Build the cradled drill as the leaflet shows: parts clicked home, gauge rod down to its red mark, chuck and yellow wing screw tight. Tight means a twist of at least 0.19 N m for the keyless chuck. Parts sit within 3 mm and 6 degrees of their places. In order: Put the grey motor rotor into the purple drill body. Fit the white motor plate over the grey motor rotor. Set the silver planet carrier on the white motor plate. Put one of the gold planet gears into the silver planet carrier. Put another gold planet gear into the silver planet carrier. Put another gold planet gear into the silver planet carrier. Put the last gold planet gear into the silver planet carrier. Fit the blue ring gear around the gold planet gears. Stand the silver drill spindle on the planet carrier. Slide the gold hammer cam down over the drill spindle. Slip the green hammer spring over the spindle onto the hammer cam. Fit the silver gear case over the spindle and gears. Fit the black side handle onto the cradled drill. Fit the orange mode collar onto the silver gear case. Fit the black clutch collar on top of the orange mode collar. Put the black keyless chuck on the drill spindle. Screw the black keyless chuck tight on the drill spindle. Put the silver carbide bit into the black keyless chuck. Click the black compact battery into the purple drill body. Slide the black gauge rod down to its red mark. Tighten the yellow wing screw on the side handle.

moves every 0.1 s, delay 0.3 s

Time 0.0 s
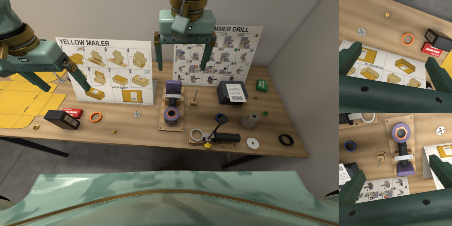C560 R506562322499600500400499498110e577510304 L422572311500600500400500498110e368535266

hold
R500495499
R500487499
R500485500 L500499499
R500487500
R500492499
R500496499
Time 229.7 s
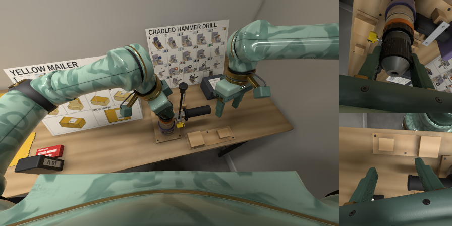C560 R549595306511597479413500451065e610528291 L497594308536593509477500597047e410567297

L497498497500557499500
L497498498501555499500e524492511
L497498499501546499500
L498498500501534499500
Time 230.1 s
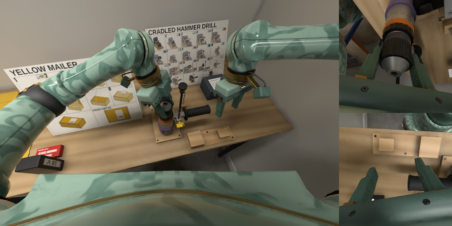C560 R549595306511597479413500452065e610528291 L497594306530593477560500580047e416568299

L499498500501519499500
hold
L500498501
hold
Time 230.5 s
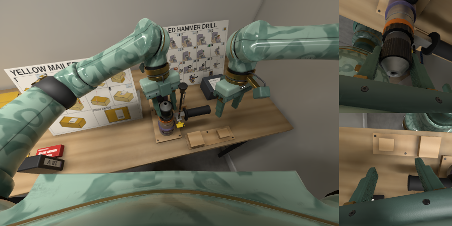C560 R549595306511597480413500451065e610528291 L496594305515593465592500540047e423565302

L500498501500499500510
L500498501500493500509
L501498502500484500500
L502500501500466500500e484511492
L502500501501450500500
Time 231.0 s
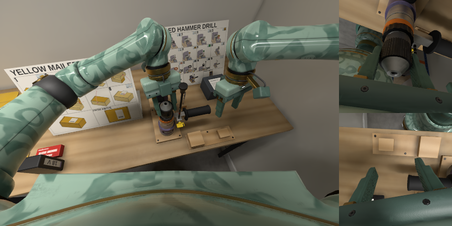C560 R549595306511597479413500451065e610528291 L496594305515593466591500541057e422565302

L501500502500444500500e475509488
L501499503500442500500
L501500503500442500500e485499495
L501500503500442500500
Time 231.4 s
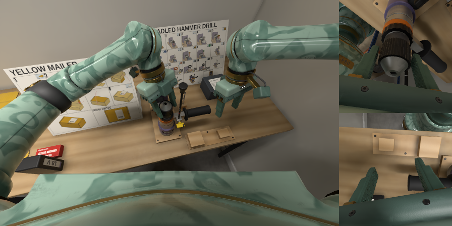C560 R549595306511597479413500452065e610528291 L497594306531593480554500584056e414569298

L500500503499442500500e501488506
L500499503499445500500
L500500502500455500500
L499500502500467500500e513483510
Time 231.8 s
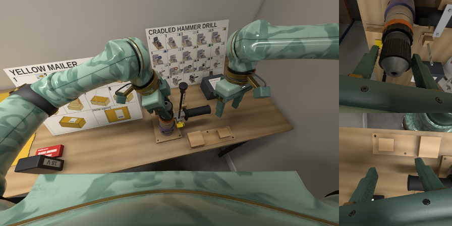C560 R549595306511597479413500452065e610528291 L497594308535593512471499596056e410565298

L499499501500488500500
L500499499500510500487
L500500497499533500500
L501500495499550500500e486523486
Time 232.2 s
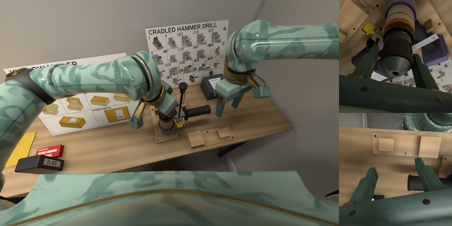C560 R549595306511597479413500451065e610528291 L497594309523593530423499563056e414559302

L500500495500557500500e491522487
L499499495500559499500e499515493
L498499496500560499500e507507500
L497499497500559499500e515501505
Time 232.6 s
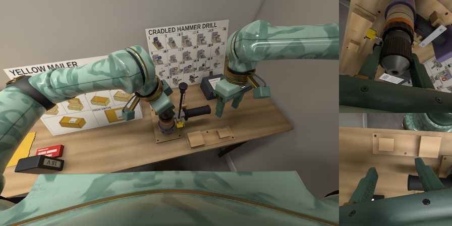C560 R549595306511597479413500451065e610528291 L497594308533593517456499590047e410565298

L497499497500557500500
L496499498501555500500
L497499499500546499500e522493510
L498499500500533499500
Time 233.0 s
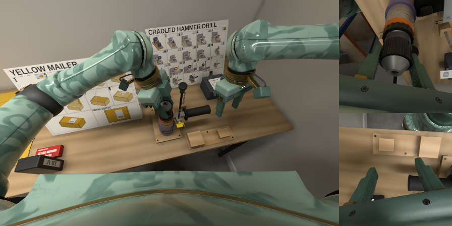C560 R549595306511597480413500451065e610528291 L497594306532593481551500586047e415568299

L499499501501512499500
L500499502501491500510
L501499503501468500509
L501499504500450500500e476510488
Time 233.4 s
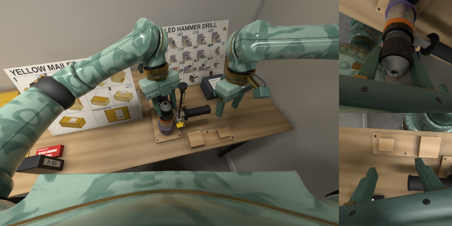C560 R549595306511597479413500451065e610528291 L496594305517592466589500545047e422565302

L501499503500443500500e476510488
L502500502500441500500
L502500503500441500500e485497495
L501499504500442500500
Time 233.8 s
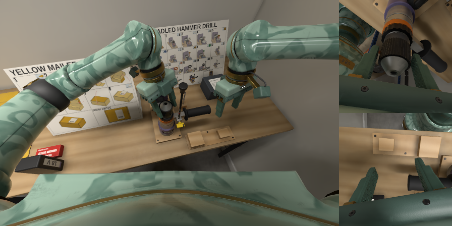C560 R549595306511597479413500451065e610528291 L497594306529593476564500577056e416567299

L500500503499443500500e501487506
R500500499 L499500503499445500500
L499500502500454500500
L499499501500467500500e513484510
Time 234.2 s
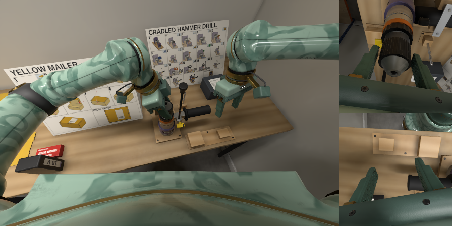C560 R549595306511597479413500452065e610528291 L497594308535593512471499596056e410565298

L499499500500488500500
L500500499500510500487
L501500498499533500500
L501499497499550500500e486522487
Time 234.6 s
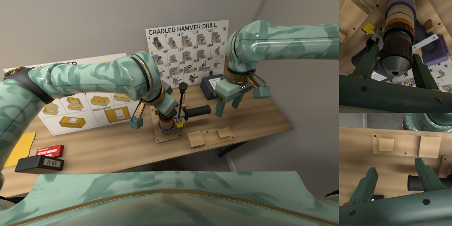C560 R549595306511597479413500451065e610528291 L497594309524593530423499563056e414559302

L500499496500557499500
L499499496500559499500
L498499496500559499500e508508499
L498499497500559499500e516504504
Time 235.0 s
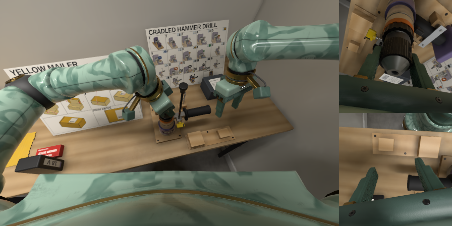C560 R549595306511597479413500452065e610528291 L497594308534593513467499594047e410566297

L497499497500558499500
L497499498500555499500e524493511
L498498499500545499500
L498498499500534499500
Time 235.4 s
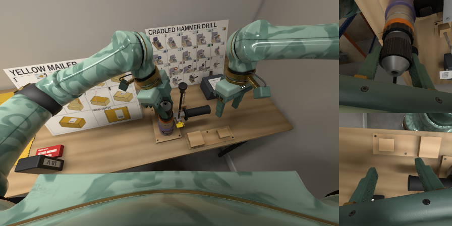C560 R549595306511597480413500451065e610528291 L497594306532593481551500586047e415567299

L499498500500519500500
L500498501501507500500
hold
hold
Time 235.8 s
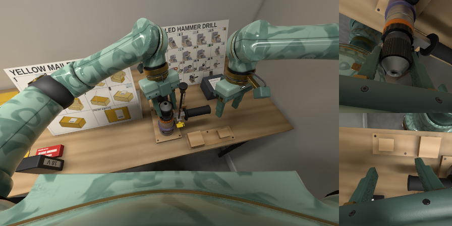C560 R549595306511597479413500451065e610528291 L496594305516593466591500542047e422564302

L500498501500493500510
L501498501500483500509
L502499502500466500500e484509492
L502500502500450500500
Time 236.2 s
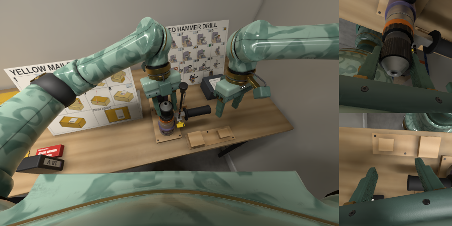C560 R549595306511597480413500451065e610528291 L496594305515593466592500539047e423564302

L501500502500443500500e475508488
L501500503500442500500
L501500503500442500500e486498495
L501500503500442500500
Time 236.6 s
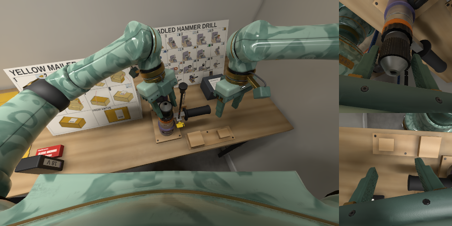C560 R549595306511597479413500452065e610528291 L497594306531593480554500584056e413567298

L500499503499443500500e502486507
L499499503499446500500
L499500503500455500500e514481512
L500500502500467500500
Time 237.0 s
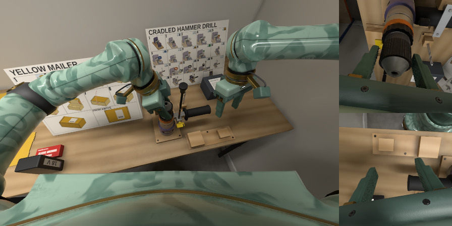C560 R549595306511597479413500452065e610528291 L497594308535593512470499596056e410564298

L500499500499488500500
L500499498499510500487
L500500497500533500500
L501500496500550499500e486525485
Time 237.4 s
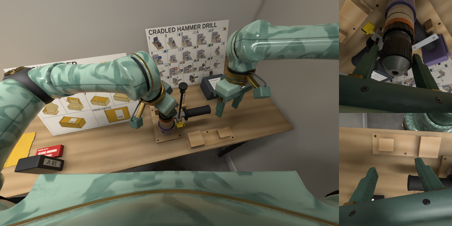C560 R549595306511597479413500451065e610528291 L497594309524593530423499564056e414558302

L500499495500557500500e491521488
L499499496500559500500e499514494
L498499496500559499500e507507500
L498499497500558499500e514502505
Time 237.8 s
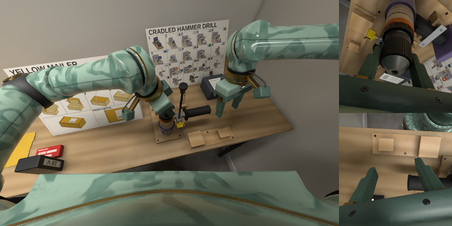C560 R549595306511597479413500451065e610528291 L497594308535593513467499594047e409565297

L497499497500557499500
L497499498500555499500
L498499499500546500500e523493510
L499499499501533500500
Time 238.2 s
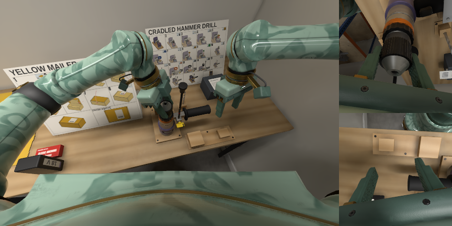C560 R549595306511597479413500452065e610528291 L497594306532593481551500586047e415567299

L500499500501512499500
L501499501500491499510
L502499502500468500509
L502499503500450500500e476509488
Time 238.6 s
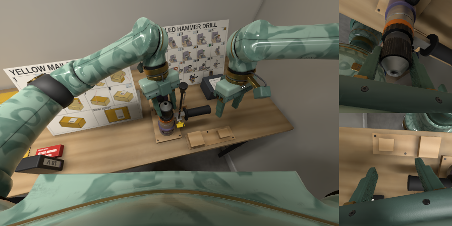C560 R549595306511597479413500451065e610528291 L496594305517593467589500545047e421564302

L502499502500443500500
L501499502500442500500e478503491
L501500503500441500500
L501500504500442500500e492493500
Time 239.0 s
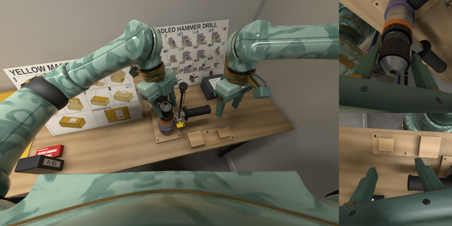C560 R549595306511597479413500451065e610528291 L497594306531593480555500584056e413567298

L500500503500443500500e502488505
L499500502500445500500
L499500502500454500500
L499500502499467500500
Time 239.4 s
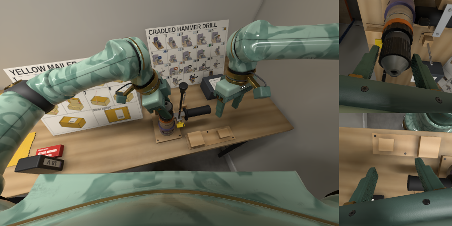C560 R549595306511597479413500452065e610528291 L497594308536593507481499598056e409565297

L499499501499488500500
L500499499500510500487e496509496
L500500497500533500500
L501500496500550500500
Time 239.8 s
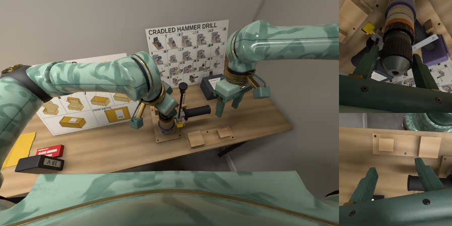C560 R549595306511597479413500452065e610528291 L497594309524593529423500563056e413556302

L500499495500558500500e490520488
L499499496500559499500e499516493
L498499496500559499500e506509499
L498499497500558499500e515502505
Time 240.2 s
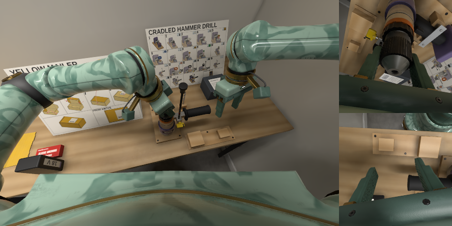C560 R549595306511597479413500451065e610528291 L497594308535593513466499594047e409565298

L497499497500558500500
L497499498500555500500
L498499499500545499500e523494509
L498499499500534499500
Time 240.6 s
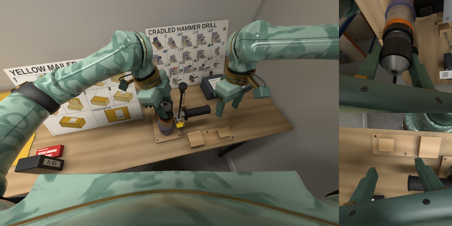C560 R549595306511597480413500451065e610528291 L497594306532593481551500586047e415566299

L499499500500519499500
L500499500501507499500
hold
hold
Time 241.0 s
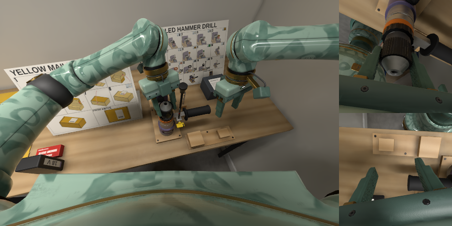C560 R549595306511597480413500451065e610528291 L496594305516593466591500542047e422564302

L501499501500493500510
L501498502500483500509
L501499502500466500500e482508493
L502500502500450500500
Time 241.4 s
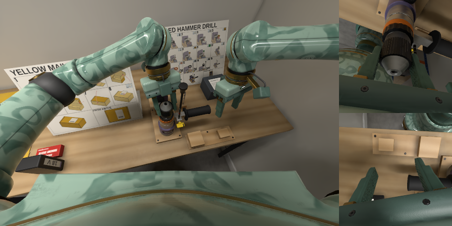C560 R549595306511597479413500451065e610528291 L496594305515593466592500540047e422564302

L502500502500443500500e475507489
L501499503500442500500
L501500503500442500500e485497495
L500500503500442500500
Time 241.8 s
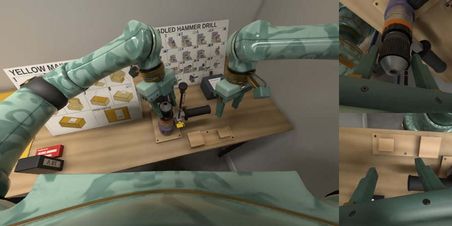C560 R549595306511597479413500452065e610528291 L497593306531593480554500584056e413566298

L500500503500443500500e502487506
L500499503499446500500
L499499502499454500500
L499500502500467500500e514484510
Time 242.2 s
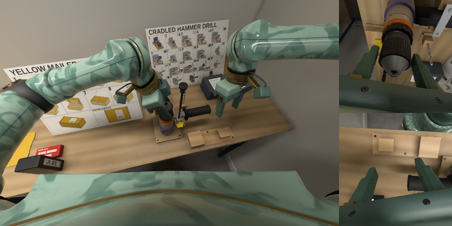C560 R549595306511597479413500452065e610528291 L497594308536593508481499598056e408564298

L499500501500488500500
L500499498500510500487
L500499497499533500500
L501500496499550500500e485523486
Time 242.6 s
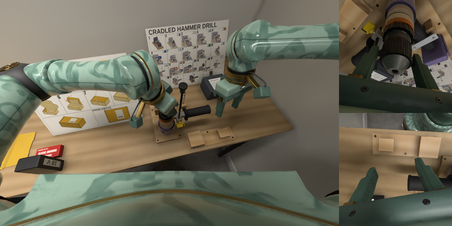C560 R549595306511597479413500451065e610528291 L497593309524593530423499564056e413556302

L500500496500558500500e490522487
L499500496500559499500e498514493
L498499497500559499500e506508500
L497499497500558499500
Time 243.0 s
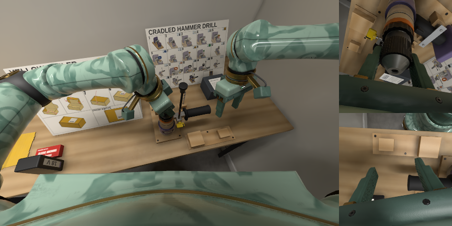C560 R549595306511597480413500451065e610528291 L497593308535593513467500594047e409564298

L497499498501557499500
L497499498501555499500e525495510
L497499499501546500500
L498499500501533499500
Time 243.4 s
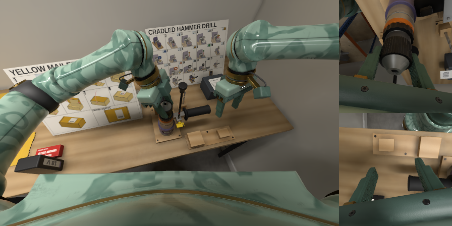C560 R549595306511597479413500451065e610528291 L497593306534593484542500591047e412566298

L499499501501512499500
L500499502501491499510
L501499503501468500509e484508492
L502500503500450500500
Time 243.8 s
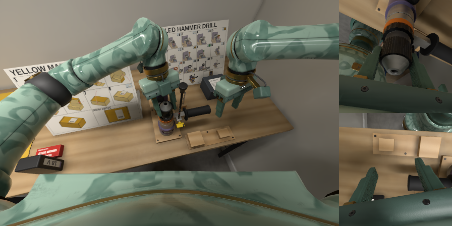C560 R549595306511597480413500451065e610528291 L496594305516593466590500543047e421563302

L502500502500442500500
L501500503500441500500e478502492
L501499503500442500500
L501500503500443500500e494492501
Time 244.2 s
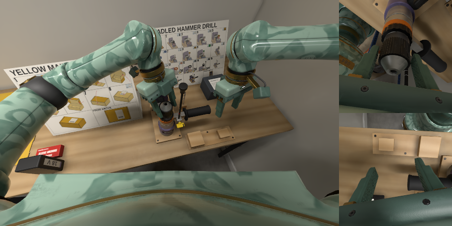C560 R549595306511597479413500451065e610528291 L497594306531593480554500584056e412565299

L500499504500443500500
L499500503499445500500e511482510
L499500502499455500500
L500500501500468500500
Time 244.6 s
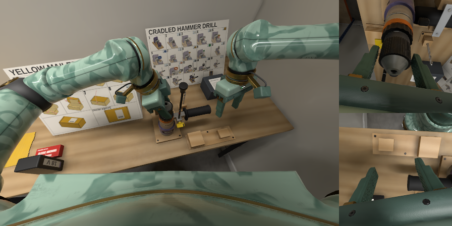C560 R549595306511597479413500452065e610528291 L497593308535593512471499596056e409561299

L500500500500488500500
L500499499500509500487
L500499498499532500500e486518490
L501499496499550500500
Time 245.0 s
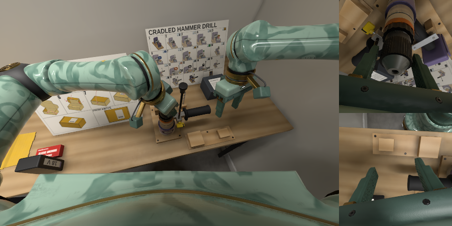C560 R549595306511597479413500451065e610528291 L497594309524593529424499565056e413556302

L500499496500558499500
L499499496500559499500e497515493
L498499496500559499500e507510499
L497498497500558500500e515503505
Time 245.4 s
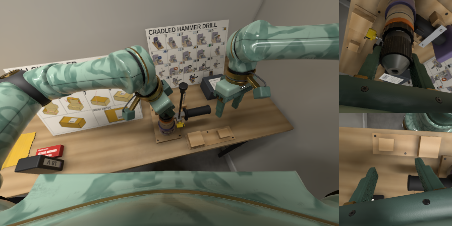C560 R549595306511597479413500452065e610528291 L497594308534593513467499594047e408563298

L497498498500557500500
L497498499500555499500
L497498500500546499500
L498498501501534499500
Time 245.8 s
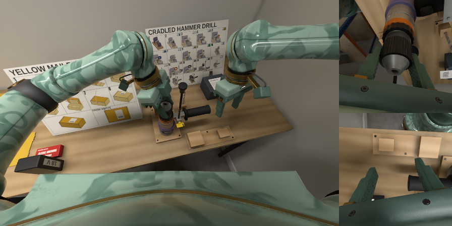C560 R549595306511597479413500451065e610528291 L497594306532593481551500586047e414565300

L499498501501519499500e511498503
hold
L500498502
hold
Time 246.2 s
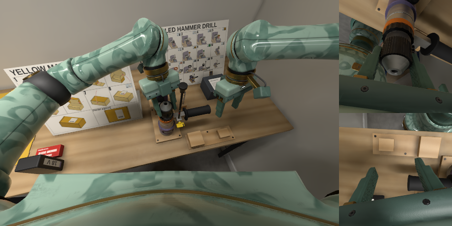C560 R549595306511597480413500451065e610528291 L496594305516592465591500541047e422562303

L500500500500500500500
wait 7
L500500500500499500510
L500499501501493500509
L501498502501483500500
